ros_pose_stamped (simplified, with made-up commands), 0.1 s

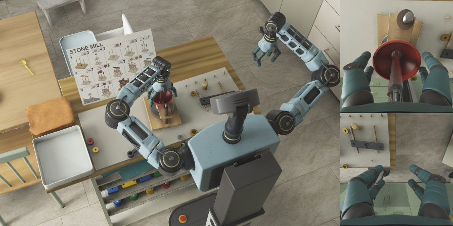R 403 -361 301, 0 0 -100, 0 -100 0, 53, tips 18 -35 131, 19 35 131, -19 35 131, -19 -35 131. L 488 106 147, 0 -1 -100, 0 -100 1, 107, tips 19 62 132, 19 -62 132, -19 -62 131, -19 62 131. Base. Camera -531 489 1649, 51 -21 -83, -38 -93 1
right_pose: {position: {x: 0.4035, y: -0.3608, z: 0.3006}, orientation: {x: 1.000, y: -0.001, z: -0.001, w: 0.001}}
right_gripper: {position: 0.0533}
right_thumb: {thumb_x: 0.0185, thumb_y: -0.0348, thumb_z: 0.1311}
right_index: {index_x: 0.0186, index_y: 0.0347, index_z: 0.1312}
right_middle: {middle_x: -0.0186, middle_y: 0.0349, middle_z: 0.1311}
right_ring: {ring_x: -0.0186, ring_y: -0.0349, ring_z: 0.1310}
left_pose: {position: {x: 0.4880, y: 0.1059, z: 0.1467}, orientation: {x: 1.000, y: 0.001, z: 0.000, w: 0.003}}
left_gripper: {position: 0.1073}
left_thumb: {thumb_x: 0.0190, thumb_y: 0.0618, thumb_z: 0.1317}
left_index: {index_x: 0.0186, index_y: -0.0616, index_z: 0.1316}
left_middle: {middle_x: -0.0186, middle_y: -0.0621, middle_z: 0.1313}
left_ring: {ring_x: -0.0186, ring_y: 0.0616, ring_z: 0.1314}
base: {forward: 0.0000, left: 0.0000, turn_left: 0.000}

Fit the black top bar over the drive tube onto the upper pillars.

right_pose: {position: {x: 0.4037, y: -0.3593, z: 0.2982}, orientation: {x: 1.000, y: 0.008, z: -0.001, w: 0.001}}
right_gripper: {position: 0.0536}
right_thumb: {thumb_x: 0.0185, thumb_y: -0.0350, thumb_z: 0.1312}
right_index: {index_x: 0.0186, index_y: 0.0350, index_z: 0.1312}
right_middle: {middle_x: -0.0186, middle_y: 0.0348, middle_z: 0.1312}
right_ring: {ring_x: -0.0186, ring_y: -0.0352, ring_z: 0.1310}
left_pose: {position: {x: 0.4880, y: 0.1059, z: 0.1480}, orientation: {x: 1.000, y: 0.001, z: 0.000, w: 0.003}}
left_gripper: {position: 0.1070}
left_thumb: {thumb_x: 0.0190, thumb_y: 0.0616, thumb_z: 0.1316}
left_index: {index_x: 0.0186, index_y: -0.0614, index_z: 0.1309}
left_middle: {middle_x: -0.0186, middle_y: -0.0615, middle_z: 0.1314}
left_ring: {ring_x: -0.0186, ring_y: 0.0617, ring_z: 0.1314}
